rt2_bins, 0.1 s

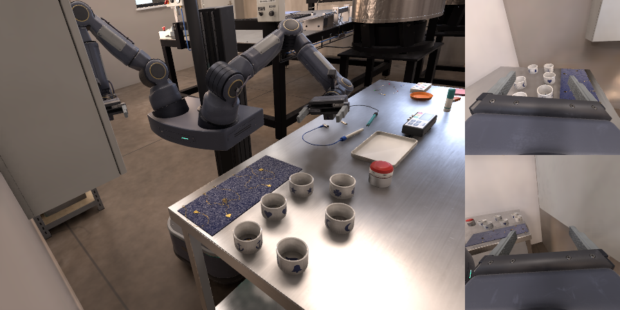R 386 -72 204, 48 88 -7, 88 -48 2, 110. L 61 557 180, 99 9 -7, 7 -98 -16, 110. Camera 853 897 545, -65 -58 -49, -61 78 -11

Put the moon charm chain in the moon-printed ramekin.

0 128 128 128 128 128 128 0 128 128 128 128 128 128 93
